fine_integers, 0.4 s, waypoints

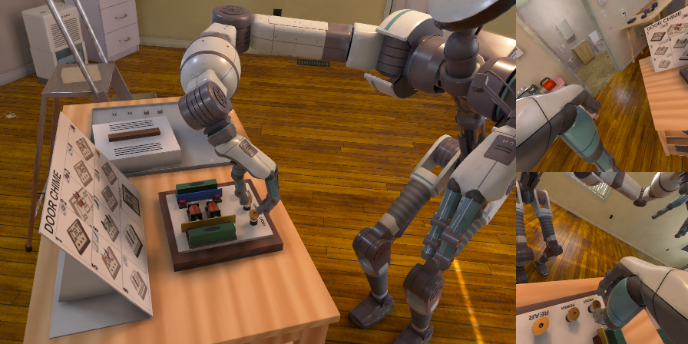R 667 -133 98, 2 2 -100, -43 90 1, 27, tips 21 34 153, 33 82 155, 9 82 155. L 618 291 295, 0 0 -100, -100 -9 0, 119, tips 22 14 152, 30 -130 154, 6 -130 154. Base. Camera 1180 470 732, -54 -62 -57, -78 63 5
66732,-13282,9833,-6831,30440,207,2679,2100,3450,15307,3325,8177,15463,903,8159,15453,61756,29120,29457,-23178,21189,-52,11900,2154,1357,15193,2991,-12964,15358,581,-13018,15446,0,0,0

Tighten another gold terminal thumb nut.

66703,-13001,9033,-8302,30143,125,2749,2116,3458,15309,3322,8173,15465,887,8230,15469,61766,29138,29491,-23181,21195,-62,11900,2154,1357,15193,2991,-12964,15358,582,-13018,15446,-17,0,-1
